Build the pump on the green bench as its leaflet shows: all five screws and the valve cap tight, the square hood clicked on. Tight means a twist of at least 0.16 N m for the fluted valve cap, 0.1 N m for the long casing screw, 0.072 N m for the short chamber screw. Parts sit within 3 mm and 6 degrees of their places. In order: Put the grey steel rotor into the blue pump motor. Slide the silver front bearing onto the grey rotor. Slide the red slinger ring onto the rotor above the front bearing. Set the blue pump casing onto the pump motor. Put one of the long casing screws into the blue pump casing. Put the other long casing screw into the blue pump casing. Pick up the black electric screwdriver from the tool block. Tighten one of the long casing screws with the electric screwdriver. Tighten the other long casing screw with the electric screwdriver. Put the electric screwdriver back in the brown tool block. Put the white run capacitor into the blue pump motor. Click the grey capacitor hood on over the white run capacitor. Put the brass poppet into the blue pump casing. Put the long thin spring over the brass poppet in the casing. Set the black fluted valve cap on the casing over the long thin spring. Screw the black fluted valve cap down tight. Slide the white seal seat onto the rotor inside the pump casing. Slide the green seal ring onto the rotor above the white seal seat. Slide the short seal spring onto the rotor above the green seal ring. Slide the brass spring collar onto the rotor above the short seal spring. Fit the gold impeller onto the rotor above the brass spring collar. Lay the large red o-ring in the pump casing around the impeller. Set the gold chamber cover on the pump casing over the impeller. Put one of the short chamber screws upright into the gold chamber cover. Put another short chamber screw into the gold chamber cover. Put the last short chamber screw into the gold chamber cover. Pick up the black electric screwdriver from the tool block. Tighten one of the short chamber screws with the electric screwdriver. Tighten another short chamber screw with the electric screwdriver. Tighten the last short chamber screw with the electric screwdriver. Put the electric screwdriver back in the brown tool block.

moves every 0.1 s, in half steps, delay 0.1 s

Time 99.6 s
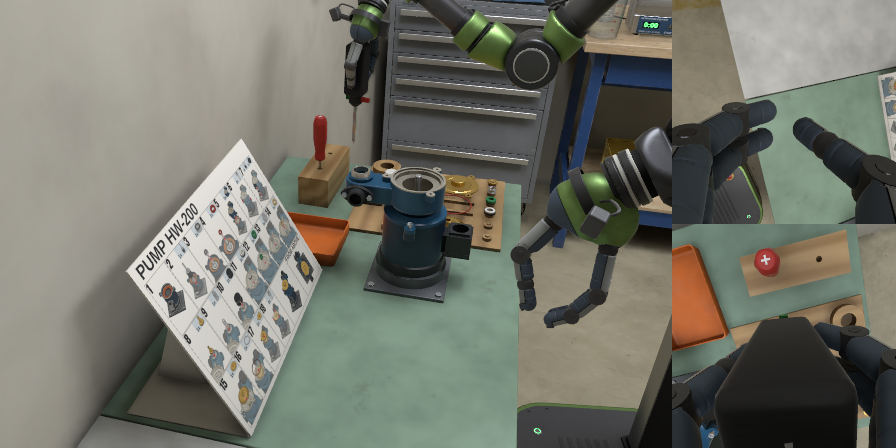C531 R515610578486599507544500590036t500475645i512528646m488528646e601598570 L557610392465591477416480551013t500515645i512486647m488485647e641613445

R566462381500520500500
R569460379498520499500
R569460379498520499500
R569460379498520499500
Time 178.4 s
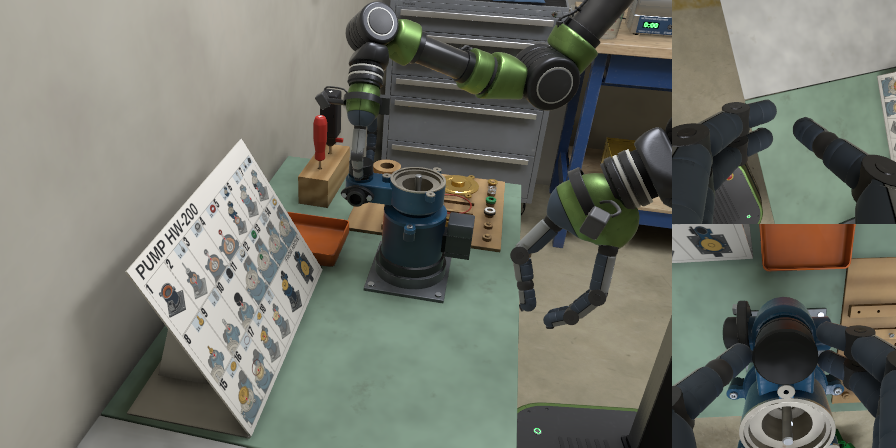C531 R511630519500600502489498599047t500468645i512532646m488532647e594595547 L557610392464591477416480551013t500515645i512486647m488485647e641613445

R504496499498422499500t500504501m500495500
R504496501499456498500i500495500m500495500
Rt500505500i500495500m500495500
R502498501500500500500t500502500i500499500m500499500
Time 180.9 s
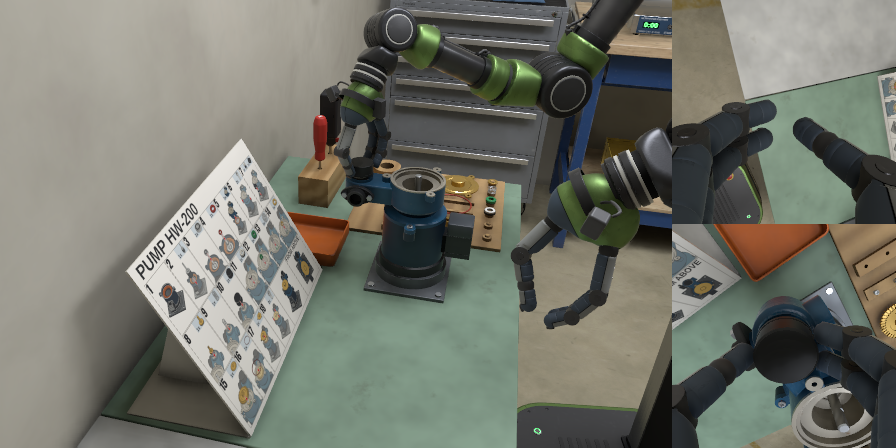C531 R512630519501600502548497588045t500469645i512530646m488531646e600599547 L557610392464591477416480551013t500515645i512486647m488485647e641613445

R502496501498364499500t500498500
R504496499496384499500t500503500i500496500m500496500
R504496499498422499500t500504500m500495500
R504498501498456499500i500496500
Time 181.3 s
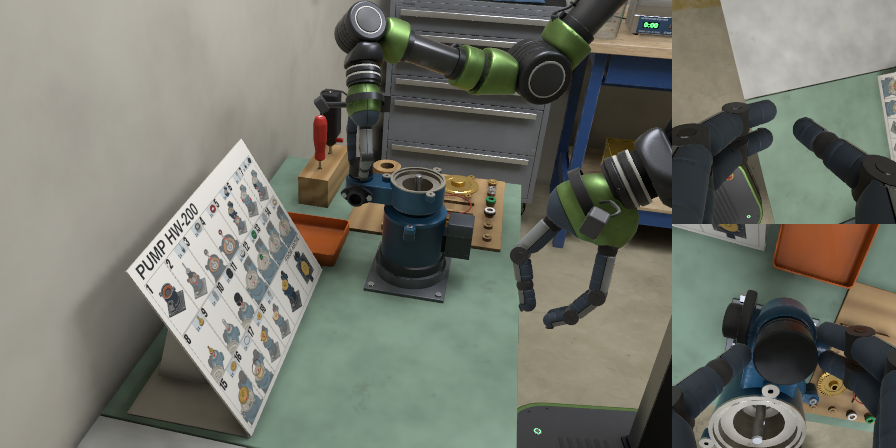C531 R512630519499600502470498595042t500470645i512529646m488530646e590593547 L557610392464591477416480551013t500515645i512486647m488485647e641613445

Rt500504500i500496500m500495500
R502498501500500500500t500504500i500501500m500500501
R502498501500536500500t500505499i500496499m500496499
R500500500500574500500t500510497i500491498m500491498
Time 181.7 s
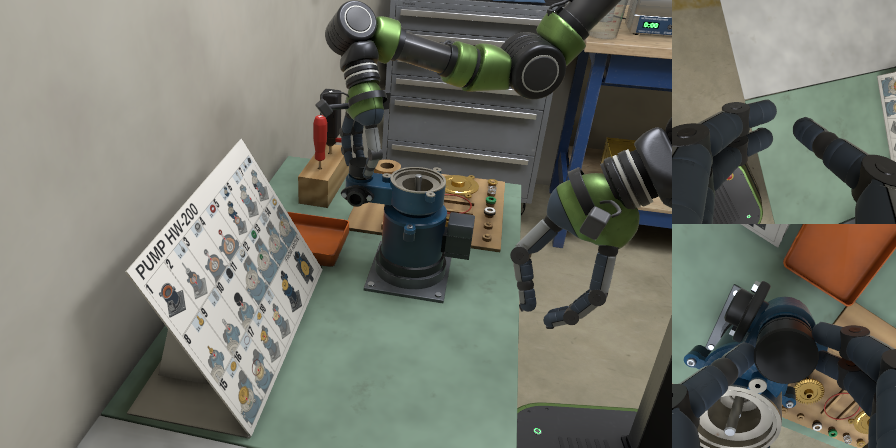C531 R512630519500600501467498595039t500472645i512529646m488528647e590592547 L557610392464591477416480551013t500515645i512486647m488485647e641613445

R499500502500610500500t500515495i500486497m500487496
R499498502500632500500
R501498502499644502500t500515496i500487497m500487497
R501498502498648501500
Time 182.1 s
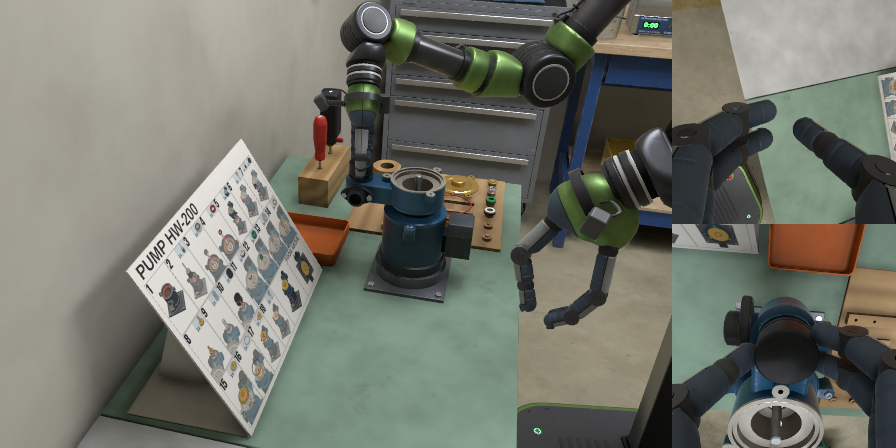C531 R511630519502600502537497593037t500473645i512527646m488527646e599599547 L557610392464591477416480551013t500515645i512486647m488485647e641613445

R501498502497638503500
R501498502499618504500t500511497i500490498m500491498
R501498502499576502500t500504499i500497499m500497499
R500498500499532502500t500499500i500501500m500501500
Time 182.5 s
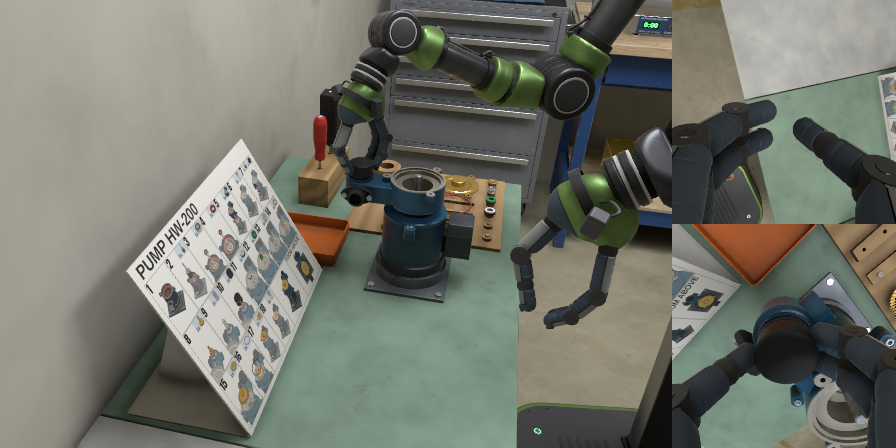C531 R511630519502600500586499551037t500473645i512527646m488527647e606602545 L557610392464591477416480551013t500515645i512486647m488485647e641613445

R502498501500478500500t500498500i500502500m500502500
R502498501502434501500t500497500i500503500m500503500
R502498501502394501500t500497500i500503500m500503500
R502498501500370500500m500503500
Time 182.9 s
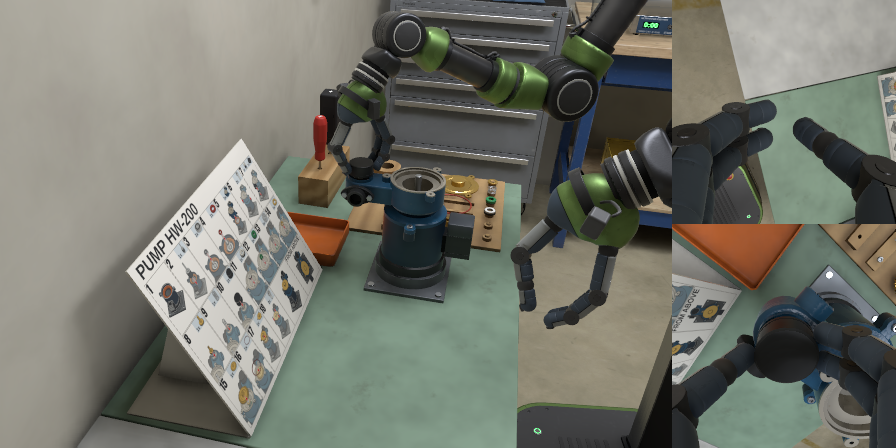C531 R511630519502600501578498562043t500470645i512530646m488530647e604601546 L557610392464591477416480551013t500515645i512486647m488485647e641613445

R502498501498356499500t500498500
R504498499498352499500t500498500
R504498499498364499500
R504498499496384499500t500503501i500496500m500496500
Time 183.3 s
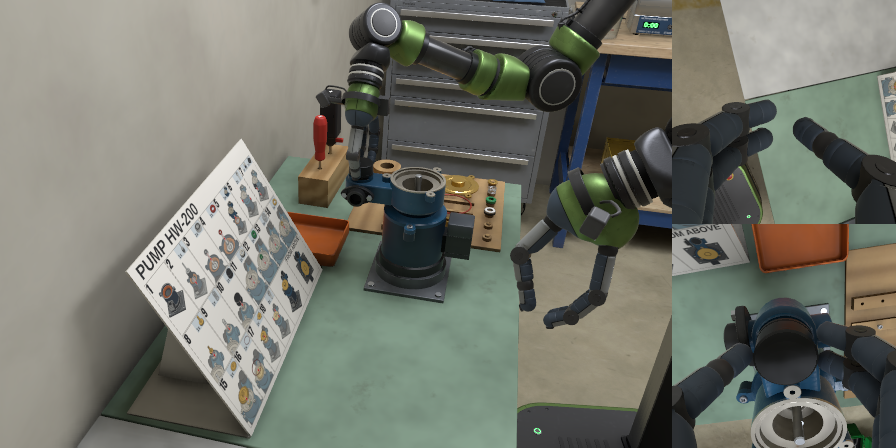C531 R512630519500600503498497600047t500468645i512532646m488532647e594595547 L557610392464591477416480551013t500515645i512486647m488485647e641613445

R504496501496422499500t500504501i500495500m500495500
R504496501498456499500t500504500m500495500
Rt500505500i500495500m500495500
R502498501500500500500t500504499i500498499m500497499
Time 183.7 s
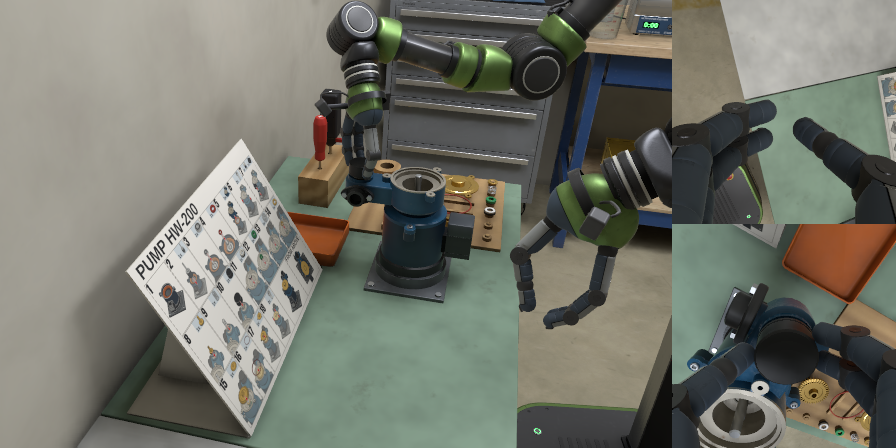C531 R512630519499600501464499593040t500471646i512528647m488528647e590592547 L557610392464591477416480551013t500515645i512486647m488485647e641613445

R502498501501534498500t500509497i500493498m500493498
R500500500501572498500t500515495i500488497m500488497
R499498502500610500500t500516495i500488497m500487497
R501498502499634502500i500488497m500486496
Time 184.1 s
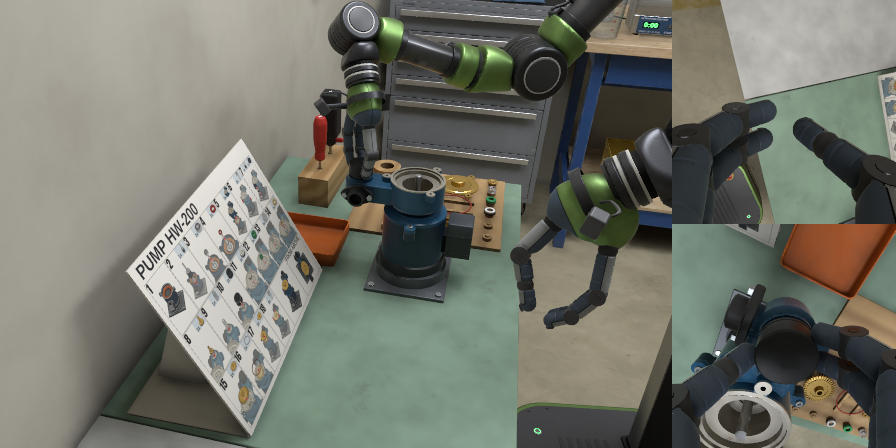C531 R511630519501600502486498599037t500473645i512527646m488528647e593595547 L557610392465591477416480551013t500515645i512486647m488485647e641613445

R501498502499646502500t500510498i500492499m500490498
R501498502499648502500t500512497i500491498m500489497
R501498502499636502500t500514496i500489497m500488497
R501498502499618504500t500516496i500488497m500487497
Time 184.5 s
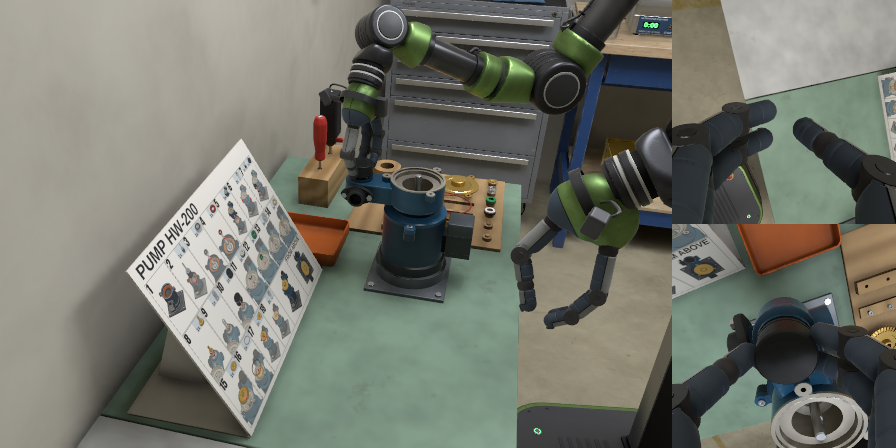C531 R511630519502600501565498576037t500473645i512526646m488527647e603601546 L557610392465591477416480551013t500515645i512486647m488485647e641613445

R500498500499580504500
hold
Rt500515495m500486496
R502498501
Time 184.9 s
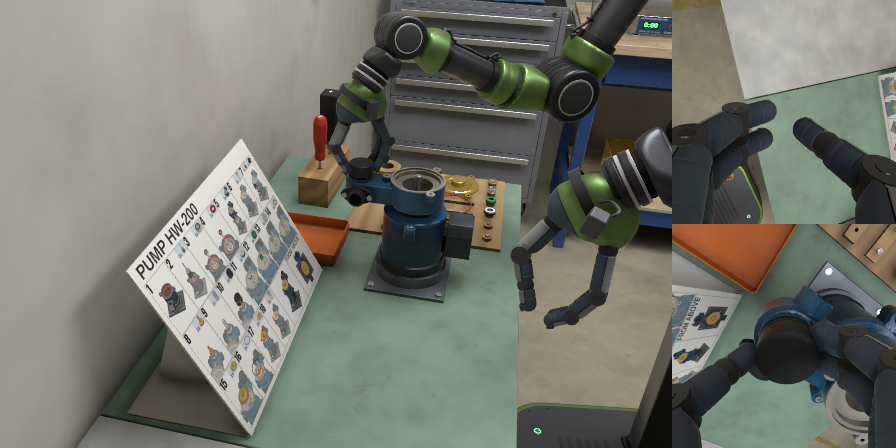C531 R511630519501600500591499541036t500474645i512527646m488528647e606602545 L557610392464591477416480551013t500515645i512486647m488485647e641613445

hold
hold
R502498501500498500500t500507498i500493498m500493498
R502496501500490500500t500500501i500499500m500499500
R504498501500462500500t500499500i500501500m500501500
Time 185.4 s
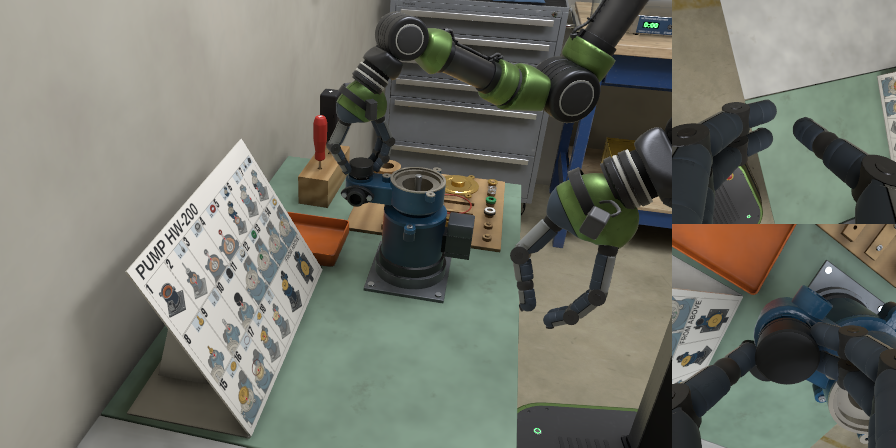C531 R511630519501600500591499541037t500473645i512527646m488528647e606602545 L557610392464591477416480551013t500515645i512486647m488485647e641613445

R504498501500428500500t500498500i500502500m500503500
R504498501500394500500t500497499i500503500m500504500
R504498501500370500500t500497500i500503500
R502498501500356500500
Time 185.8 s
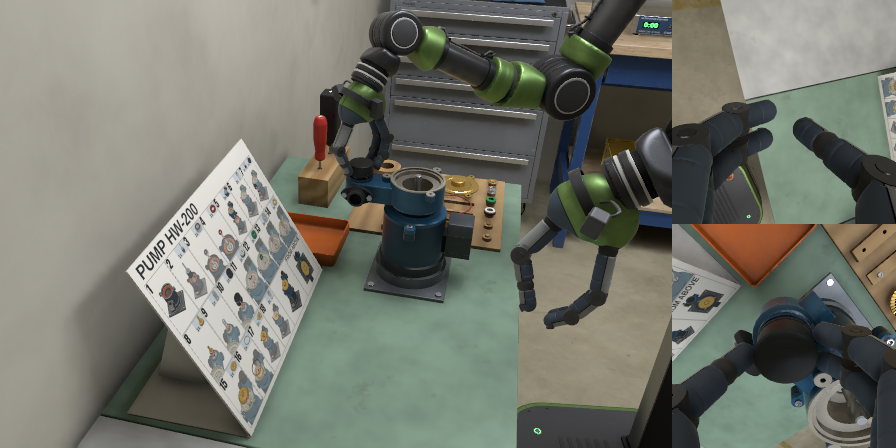C531 R511630519501600501565498576044t500470645i512530647m488531647e602600547 L557610392464591477416480551013t500515645i512486647m488485647e641613445

R502498499498352499500t500498500
R502498499498364499500t500498500i500501500
R504498499496384499500t500504500i500496500m500495500
R504498499498422499500i500495500
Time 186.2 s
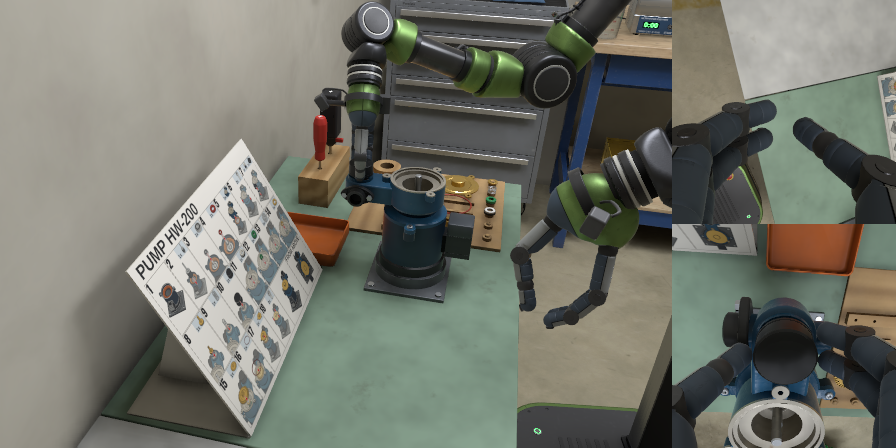C531 R511630519500600502489498599047t500468645i512532647m488532647e592594547 L557610392464591477416480551013t500515645i512486647m488485647e641613445

R504496501498456499500i500495500m500495500
Rt500504500i500495500m500498500
R502498501501500498500t500505499i500496499m500495499
R501498502501534498500t500511497i500492498m500490498
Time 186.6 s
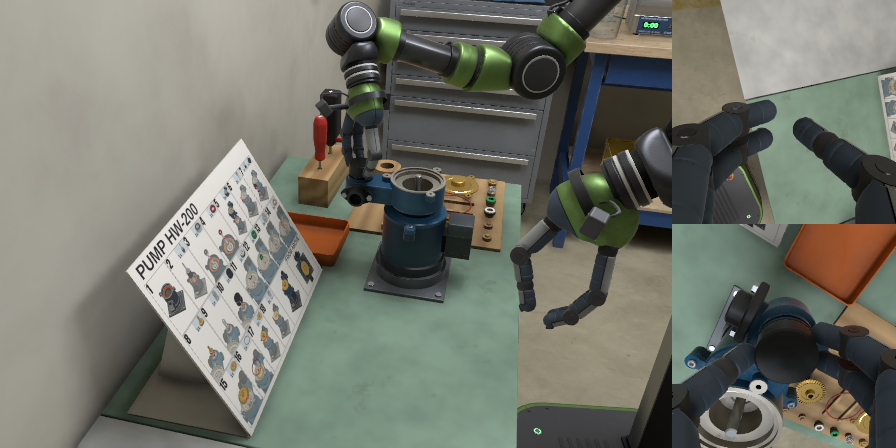C531 R512630519499600501463499593039t500472645i512527647m488529647e589592547 L557610392464591477416480551013t500515645i512486647m488485647e641613445

R499498502500572500500t500516495i500488496m500486496
R499498502500610500500t500515495
R499498502499634502500t500516495i500488497m500486496
R499498502499646502500
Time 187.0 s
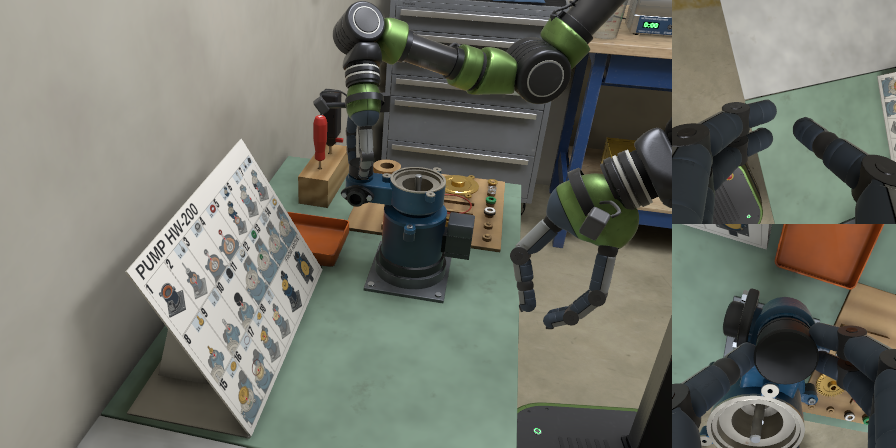C531 R511630519501600502516498599036t500473645i512526646m488527647e596597548 L557610392464591477416480551013t500515645i512486647m488485647e641613445

R501498502499648502500
R501498502499638502500
R501496502499618502500t500512497i500491498m500490498
R501496502499576502500t500504499i500497499m500496499
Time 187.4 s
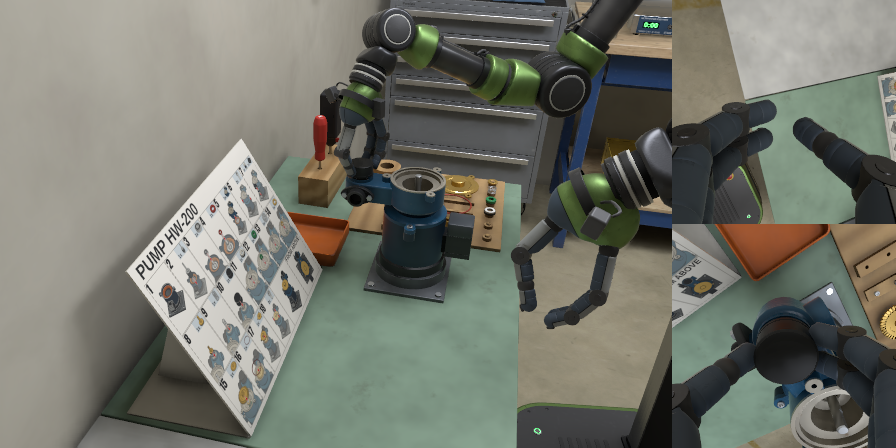C531 R511630519502600501578498563036t500474645i512526646m488527647e605602546 L557610392465591477416480551013t500515645i512486647m488485647e641613445

R502496501499532502500t500499500i500501500m500501500
R502496501499478502500t500498500i500502500m500502500
R502498501500434500500t500497500i500503500m500503500
R502498501500394500500t500496500i500503500m500503500
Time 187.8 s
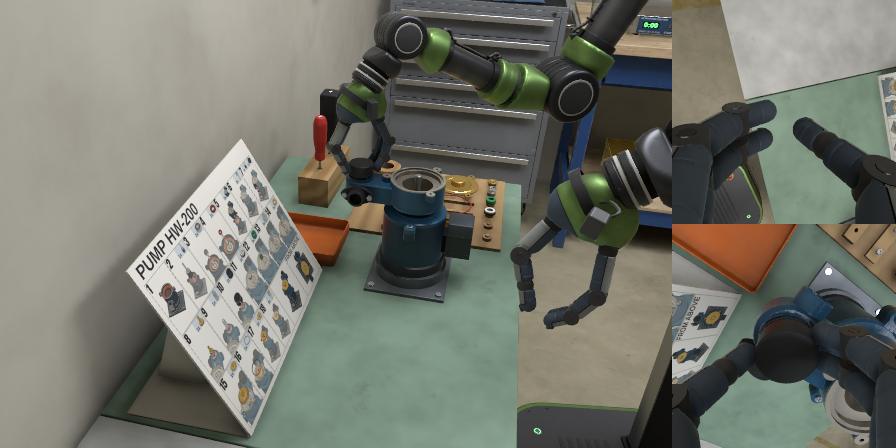C531 R511630519501600501583499556042t500471645i512529647m488530647e605602546 L557610392464591477416480551013t500515645i512486647m488485647e641613445

R504498499500368500500
R502498499498354499500i500502500
R502498499498352499500t500498500i500502500
R502498501498364499500
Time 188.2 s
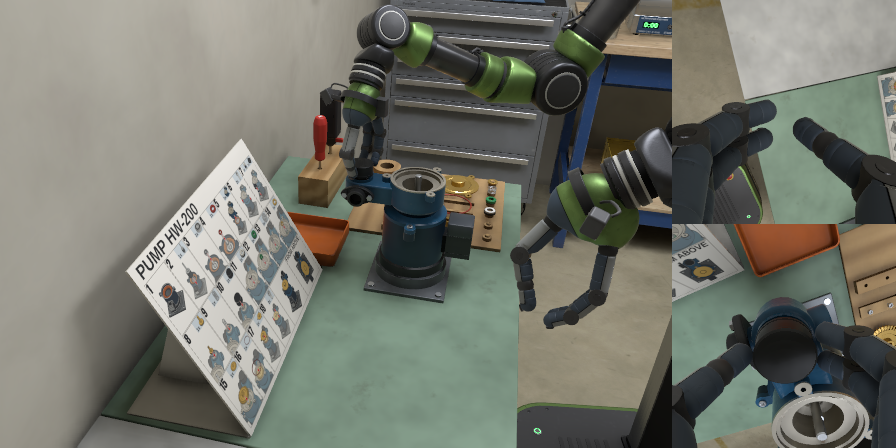C531 R511630519501600502528497596047t500468645i512531647m488532647e597597547 L557610392464591477416480551013t500515645i512486647m488485647e641613445

R504496499496384499500t500503501i500496500m500495500
R504496499498422499500t500504501i500495500
R504498501498456499500t500504500i500495500m500495500
R504498501t500505500i500495500m500495500
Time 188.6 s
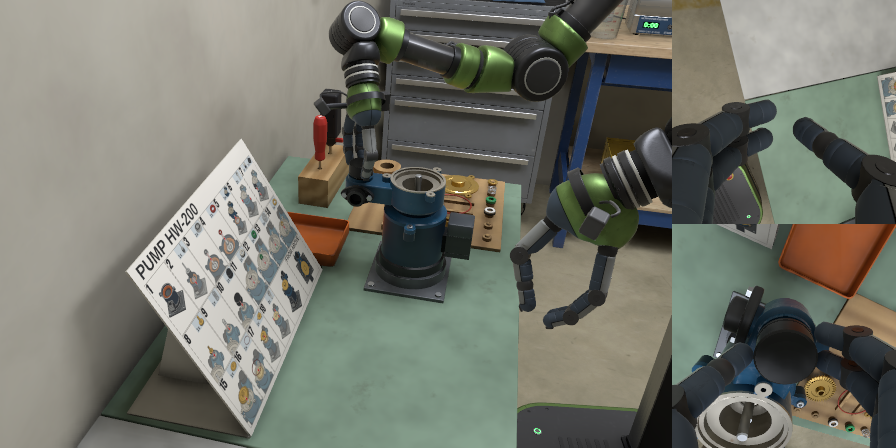C531 R512630519499600501465499594040t500471646i512528647m488528647e590592547 L557610392464591477416480551013t500515645i512486647m488485647e641613445

R502498501500500500500t500504499i500498500m500497499
R502498501500534500500t500508498i500495499m500493498
R502500501500572500500t500511496i500492497m500491497
R499498502500610500500t500510497i500492498
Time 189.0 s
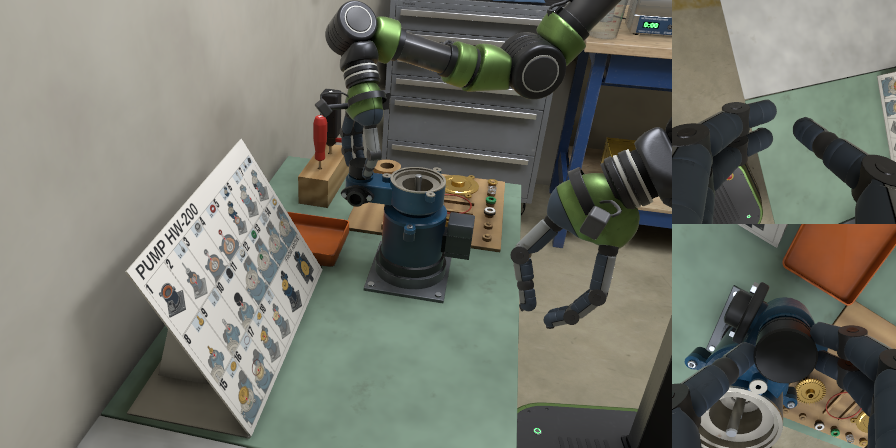C531 R512630519500600502472498596037t500473645i512527647m488527647e592593547 L557610392464591477416480551013t500515645i512486647m488485647e641613445

R499498502500634500500t500511497i500491498m500489498
R501498502498646499500
R501498502498648501500t500512497
R499498502499638504500t500513497i500490498m500488497
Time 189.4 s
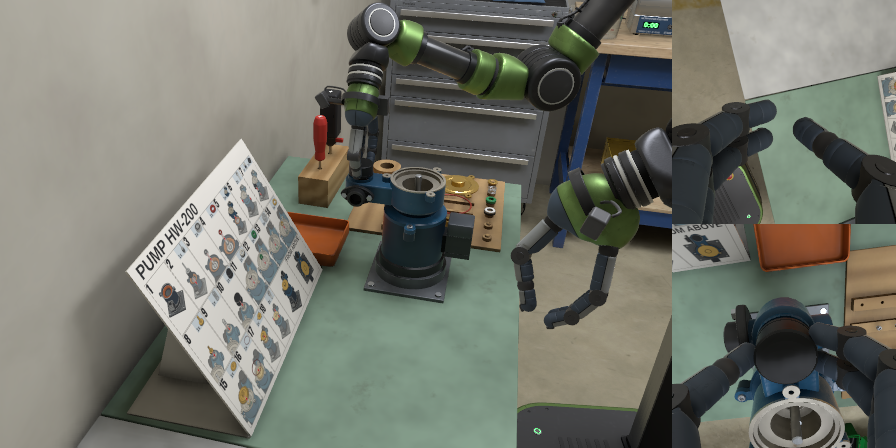C531 R511630519502600502547498588036t500473645i512526646m488527647e601600547 L557610392464591477416480551013t500515645i512486647m488485647e641613445

R500498500499618504500t500515495i500489497m500487496
R500498500499578504500t500516495i500488497m500486496
R500498500499540502500
hold
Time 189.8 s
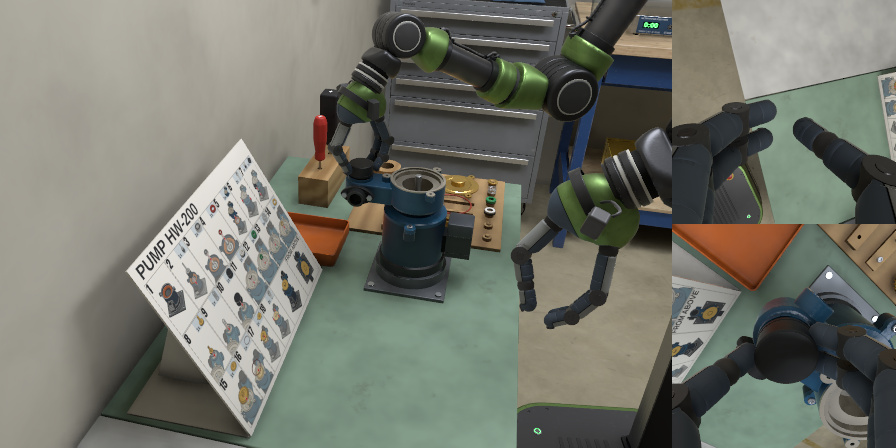C531 R511630519501600500591499542036t500474645i512526646m488527647e606602545 L557610392464591477416480551013t500515645i512486647m488485647e641613445

hold
hold
hold
R502498501500500500500
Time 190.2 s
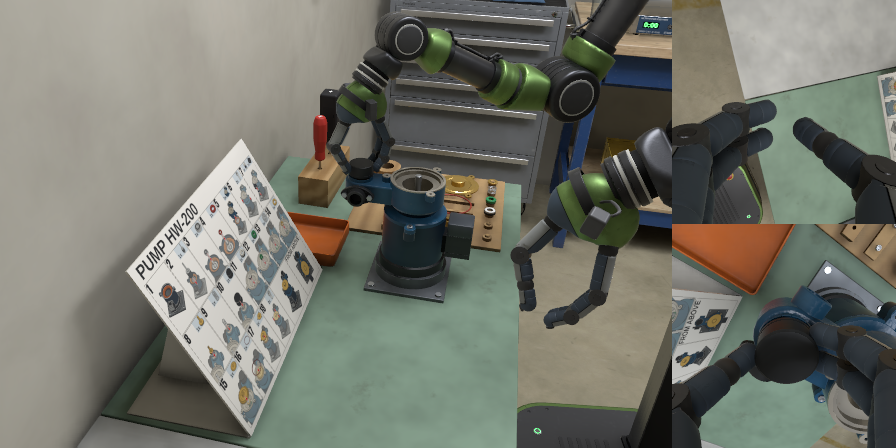C531 R511630519502600500592498540036t500474645i512526646m488527647e606602545 L557610392464591477416480551013t500515645i512486647m488485647e641613445

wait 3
R502498501500496500500t500509498i500492498m500491498
R502496501499490502500t500502500i500499500m500498500
R502496501500462500500t500499500i500501500m500501500
R502496499500428500500t500498500i500502500m500502500
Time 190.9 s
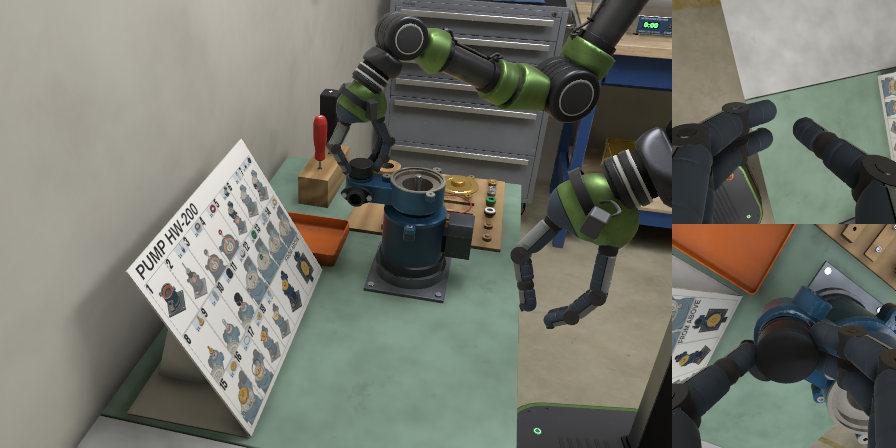C531 R511630519501600501586498551039t500472645i512528647m488529647e606602545 L557610392464591477416480551013t500515645i512486647m488485647e641613445

R504498499500392500500t500497500i500503500m500503500
R504498501498368499500t500496500i500503500m500504500
R504498501498354499500
R502498501498352499500i500502500
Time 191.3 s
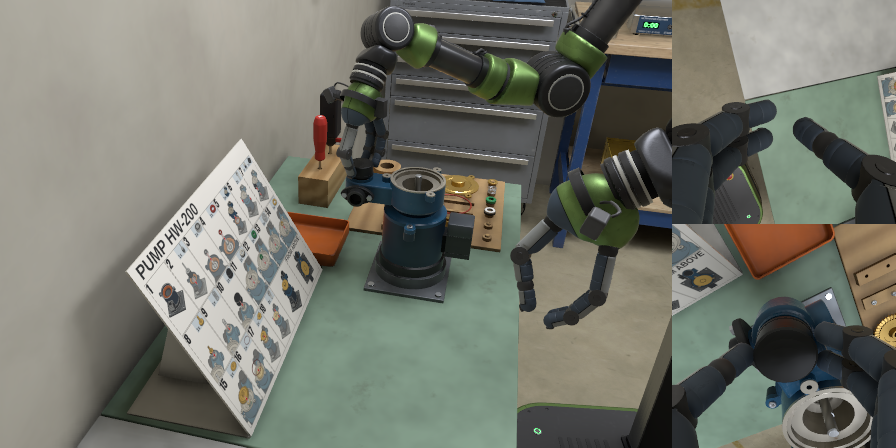C531 R512630519501600502528498596046t500468645i512531647m488532647e600599547 L557610392464591477416480551013t500515645i512486647m488485647e641613445

R502498499498364499500t500498500
R504498499496384499500t500504501i500495500m500495500
R504496499496422499500m500494500
R504496501499456498500t500505500i500495500m500494500
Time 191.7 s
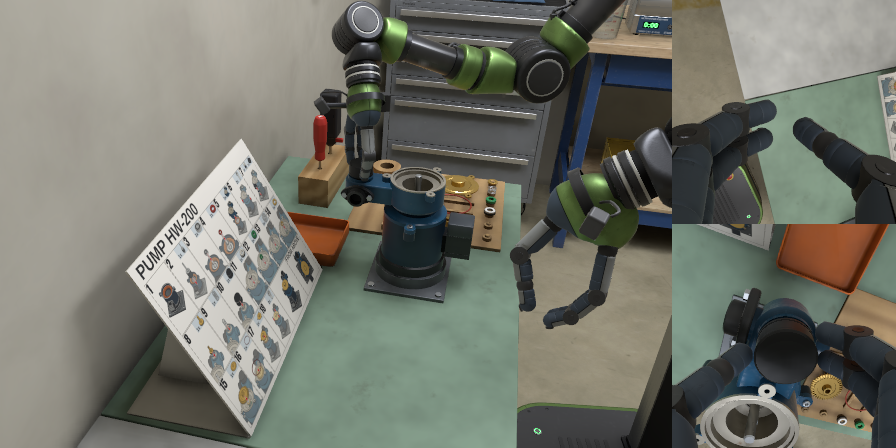C531 R512630519499600501470499595041t500470646i512528647m488529647e590593547 L557610392464591477416480551013t500515645i512486647m488485647e641613445

Rt500501500i500499500m500499500
R502498501500500500500t500507498i500494499m500495499
R502500501500534500500t500513496i500490497m500491497
R502500501500572500500t500517494i500486496m500487496
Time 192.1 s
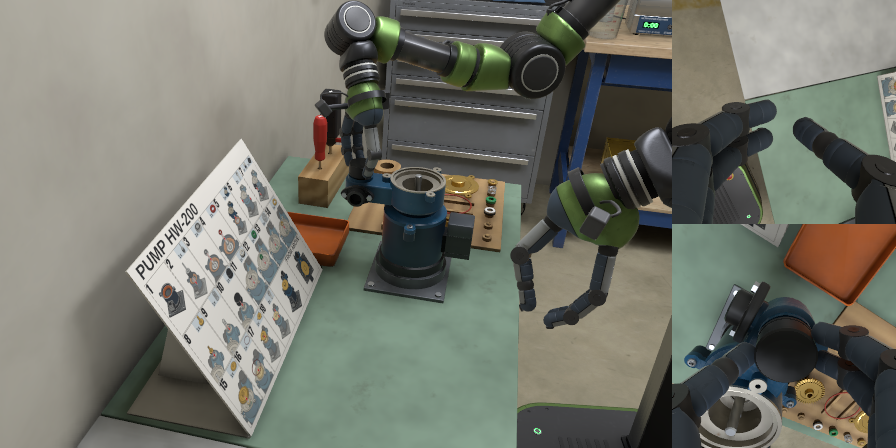C531 R512630519500600501467499594037t500473645i512527647m488527647e590592547 L557610392464591477416480551013t500515645i512486647m488485647e641613445

R501498502500610500500t500515495
R501498502500634500500t500516495i500486496m500487496
R501498502499646502500m500487497
R501498502499648502500
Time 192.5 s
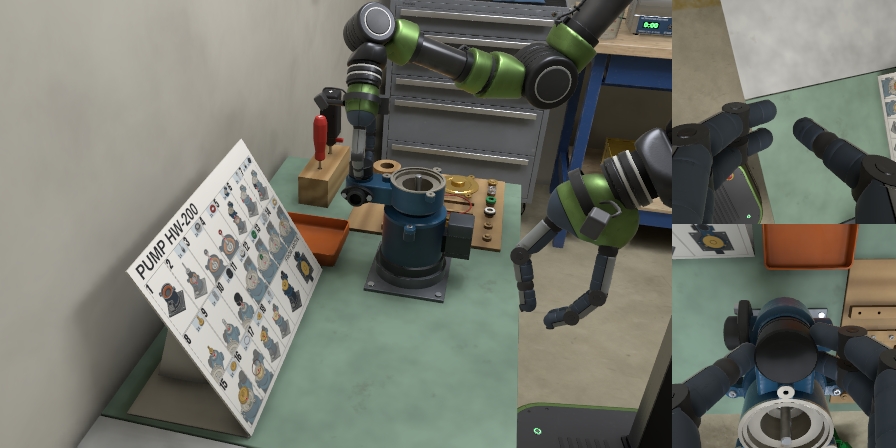C531 R511630519502600502537498593036t500473645i512526646m488527646e599599547 L557610392465591477416480551013t500515645i512486647m488485647e641613445

R501498502499638502500
R501496502499618504500t500512497i500490498m500490498
R502496501499578504500t500504499i500497499m500497499
R502496501499532502500t500499500i500501500m500501500
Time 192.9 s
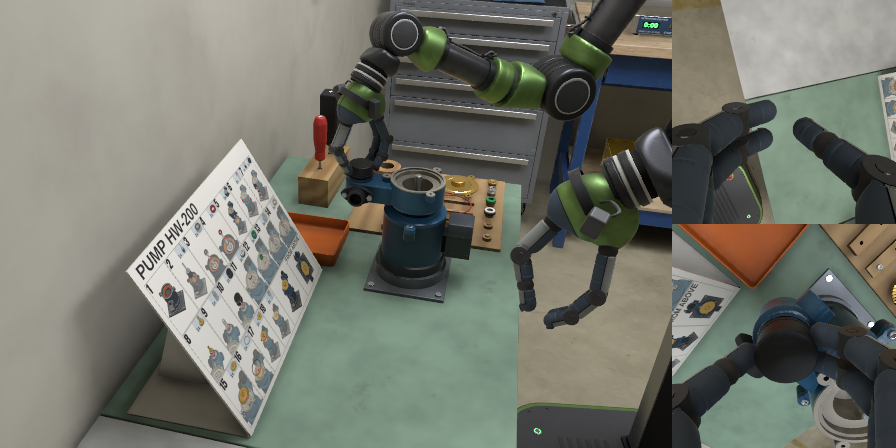C531 R511630519502600500588499547037t500473645i512527647m488527647e606602546 L557610392464591477416480551013t500515645i512486647m488485647e641613445

R502496501499478502500t500498500i500502500m500502500
R502498501502434501500t500497500i500503500m500503500
R502498501502394501500t500496500i500503500m500504500
R502498501500370500500t500497500
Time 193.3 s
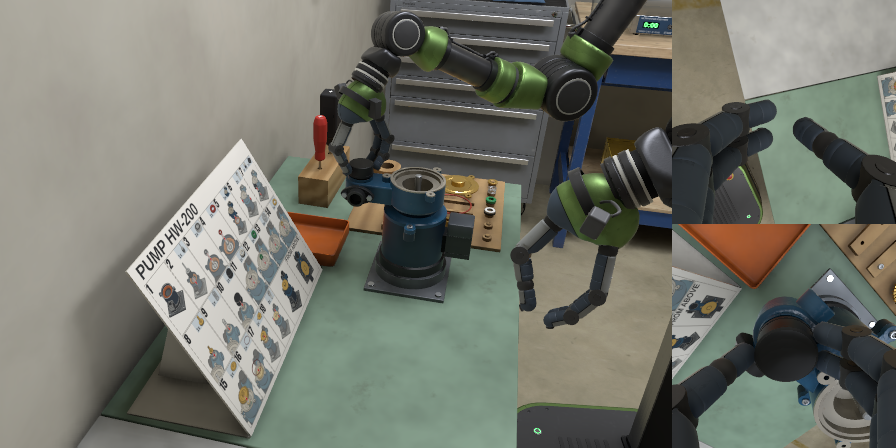C531 R511630519501600501572498569044t500469645i512530647m488530647e604601546 L557610392464591477416480551013t500515645i512486647m488485647e641613445

R502498501498356499500t500498500i500502500
R502498501498352499500
R504498499498364499500t500499500
R504496499498384499500t500503501i500496500m500495500
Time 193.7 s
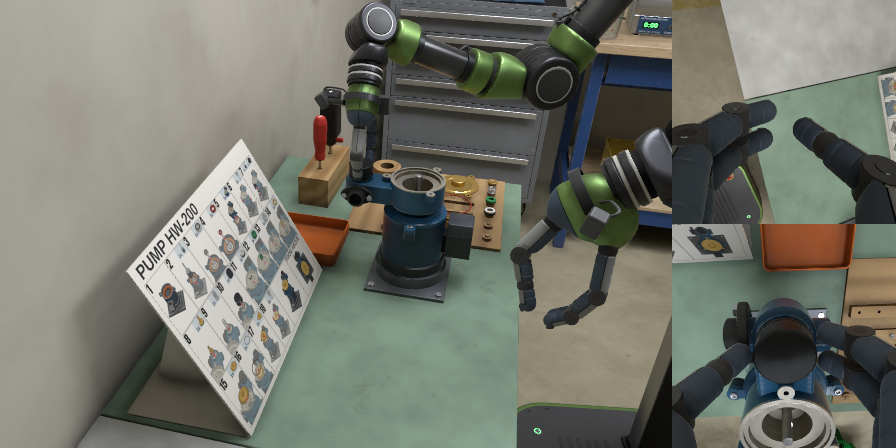C531 R511630519500600502489498599047t500468645i512532647m488532647e594595547 L557610392464591477416480551013t500515645i512486647m488485647e641613445

R504496499498422499500t500504501i500495500
R504496501498456499500t500505500i500495500m500495500
Rt500505500i500495500m500495500
R502498501501500498500t500506498i500496499m500495499
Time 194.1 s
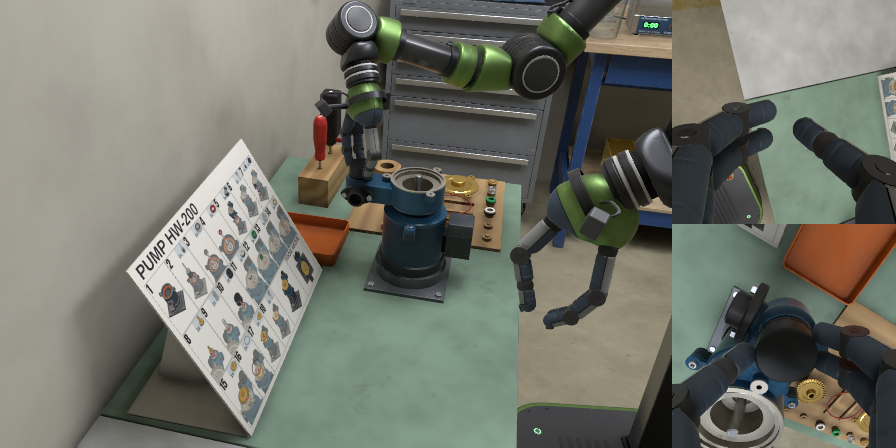C531 R512630519499600501463499593040t500471646i512528647m488528647e589592547 L557610392464591477416480551013t500515645i512486647m488485647e641613445

R502500501501534498500t500511497i500491498m500491498
R500500500500572500500t500516494i500487496m500487496
R499500502500610500500
R501498502499634502500t500516495i500487497m500486496
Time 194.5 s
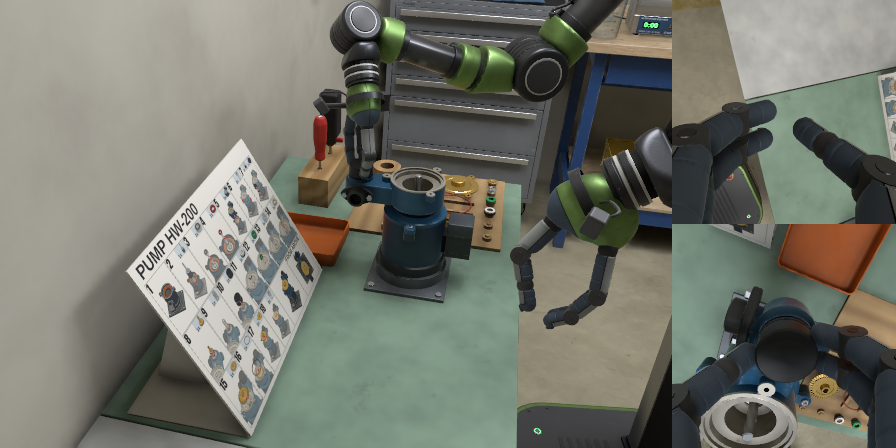C531 R511630519501600502505498600037t500473645i512526646m488527647e594595547 L557610392464591477416480551013t500515645i512486647m488485647e641613445

R501498502499646502500
R501498502498648501500
R501498502498636501500
R501498502499618504500
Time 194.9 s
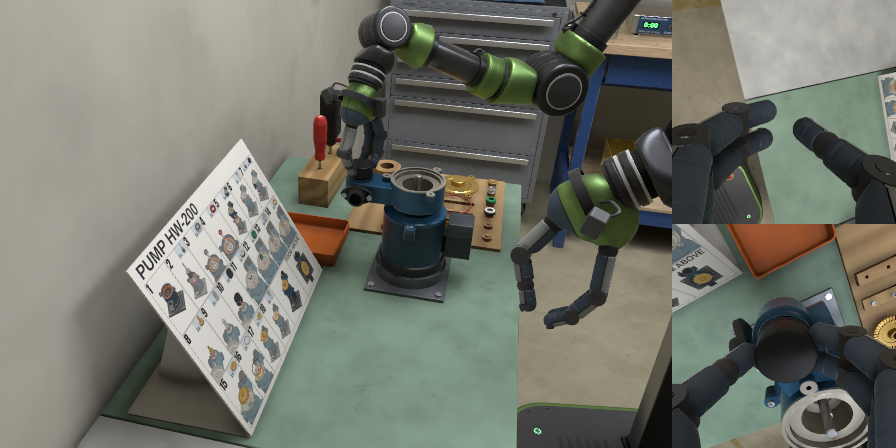C531 R511630519502600500577498563037t500473645i512526646m488527647e603601547 L557610392465591477416480551013t500515645i512486647m488485647e641613445

R502498501499580504500
hold
hold
hold
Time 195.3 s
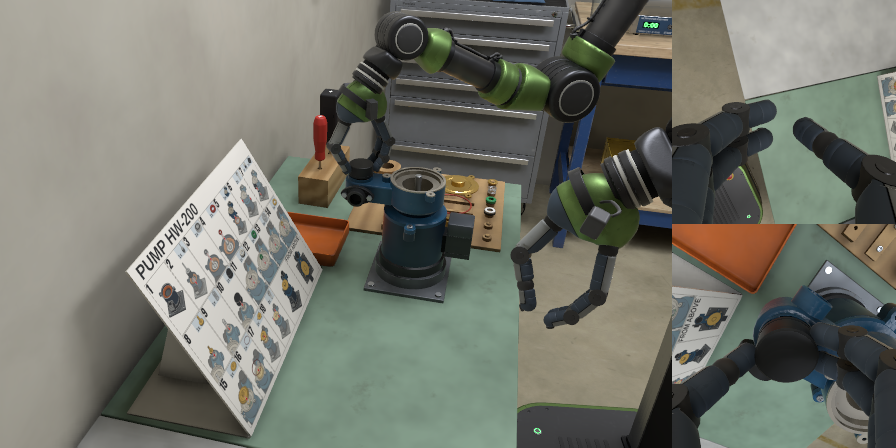C531 R511630519501600499591499541037t500473645i512527646m488527647e606602545 L557610392464591477416480551013t500515645i512486647m488485647e641613445

hold
R502496501500498500500t500512497i500490497m500489497
R502496501500490500500t500504499i500497499m500496499
R502496501500462500500t500499500i500501500m500501500
R502496501502428501500t500498500i500502500m500502500
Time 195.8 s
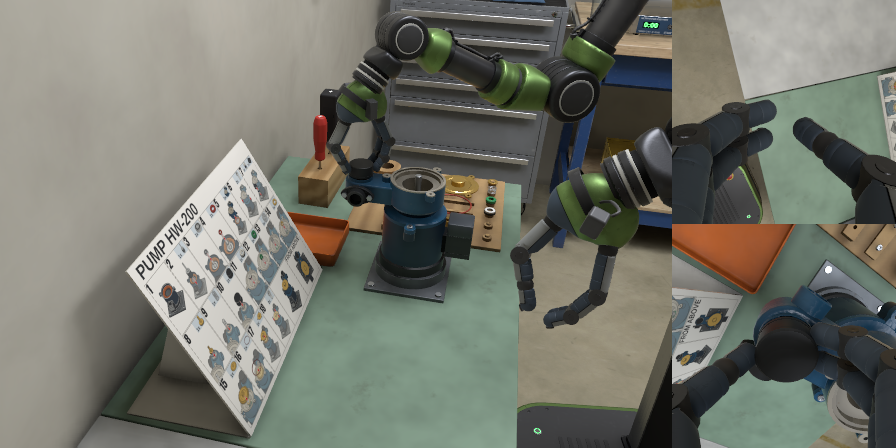C531 R511630519501600500588499547039t500472645i512528646m488528647e606602546 L557610392464591477416480551013t500515645i512486647m488485647e641613445

R502498501502394501500t500497500i500503500m500503500
R504498501500370500500t500497500i500503500m500503500
R502500501498356499500m500503500
R502498501498352499500t500498500i500502500
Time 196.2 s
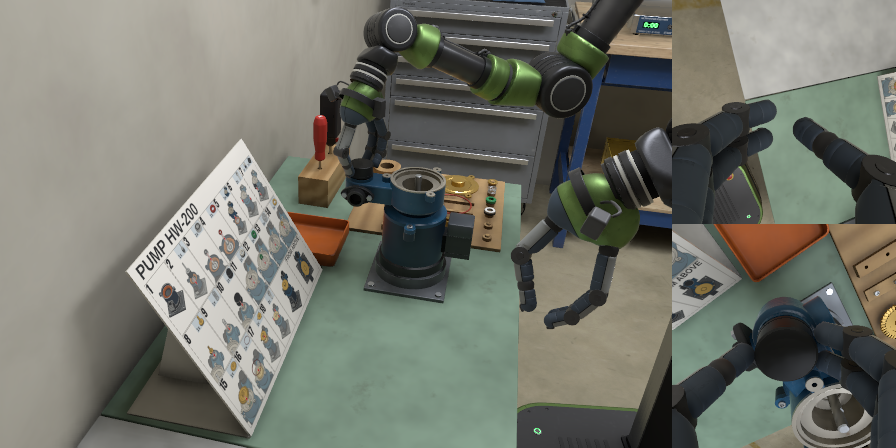C531 R511630519501600502539498592045t500469645i512531646m488531647e600599547 L557610392464591477416480551013t500515645i512486647m488485647e641613445

R502498499498364499500
R504496499496384499500t500503501i500496500m500496500
R504496499496422499500t500504501i500495500m500495500
R504496501498456499500t500504500m500495500
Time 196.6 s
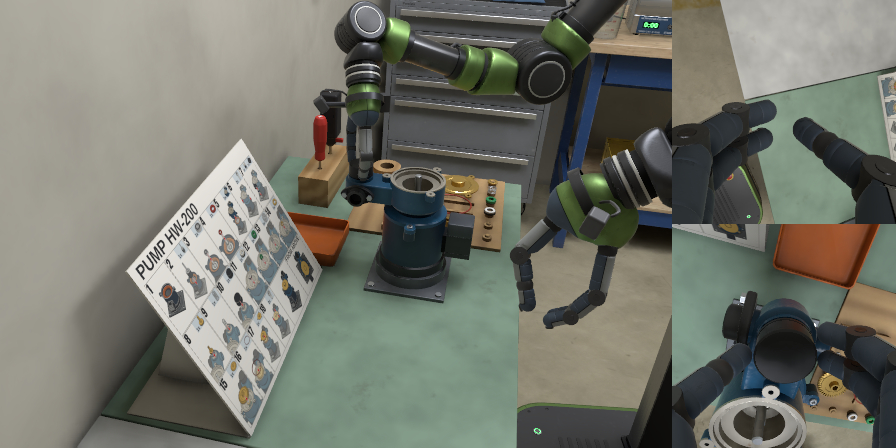C531 R511630519499600501470499595042t500470646i512529646m488529647e590592547 L557610392464591477416480551013t500515645i512486647m488485647e641613445

Rt500505500i500495500m500499500
R502498501500500500500t500504499i500498500m500497499
R502500501501534498500t500510497i500494498m500492498
R501500502501572498500t500514495i500490497m500488497
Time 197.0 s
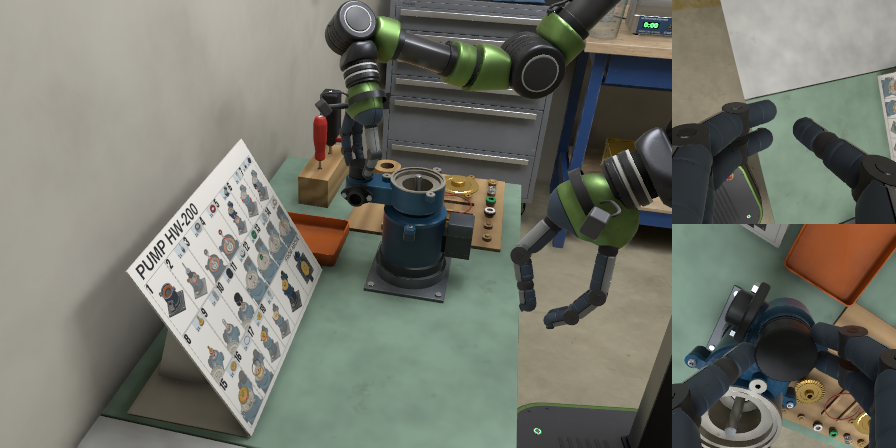C531 R512630519500600501467499595038t500473645i512527646m488528647e590592547 L557610392464591477416480551013t500515645i512486647m488485647e641613445

R501498502500610500500t500510497i500492498m500490498
R501498502500634500500t500511497i500492498m500490498
R501498502499646502500m500489498
R501498502499648502500t500513496i500490498m500488497
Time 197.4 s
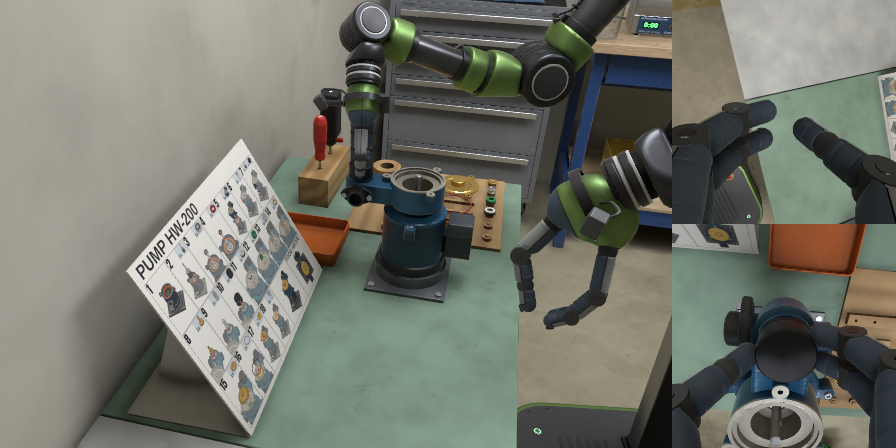C531 R511630519502600502526498596037t500473645i512526646m488528646e599598547 L557610392465591477416480551013t500515645i512486647m488485647e641613445

R501498502499638504500t500515496i500489498m500487497
R501498502499618504500t500512497i500491498m500490498
R502496501499578504500t500504499i500497499m500497499
R502496501499532502500t500499500i500501500m500501500
